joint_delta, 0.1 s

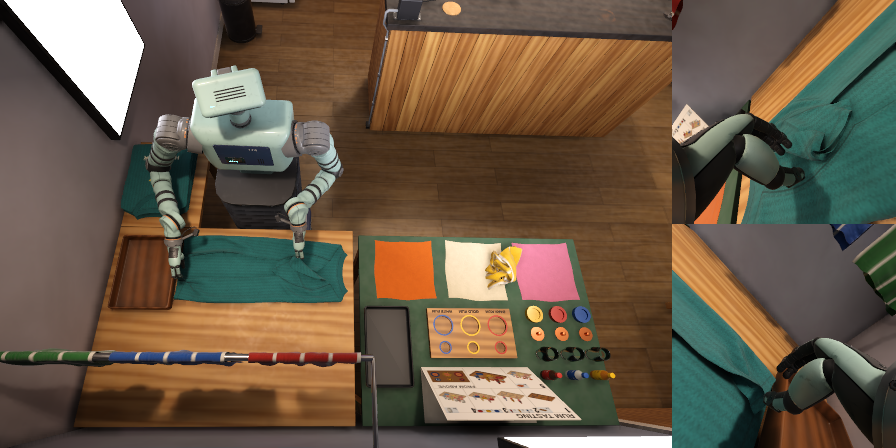R joints -7 33 -14 123 17 -60 50, 417 -270 77, 34 0 -94, 94 1 34, 30, tips 13 18 104, 17 61 105, 4 61 106. L joints -12 16 -27 136 12 -99 66, 318 184 72, 8 2 -100, -98 -17 -8, 30, tips 13 -18 105, 18 -60 106, 3 -60 105. Torso joints 316. Base. Camera 761 280 1495, -37 3 -93, -2 100 4

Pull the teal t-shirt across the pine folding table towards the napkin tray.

R500500500500500500500501t500500500i500500500m500500500 L512519506498531513476498t500499500i500502500m500501500 B500500500
